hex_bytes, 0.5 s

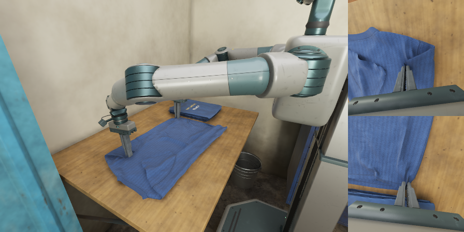R 20 523 1164, 0 100 0, -85 0 52, 6. L -220 520 723, 12 99 -7, -85 14 51, 3. Base. Camera 538, 0 41 91, 100 1 0

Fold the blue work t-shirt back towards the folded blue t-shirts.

7FE7B772677580C7F1FEE7FF7776F57928197FEFFC800800800
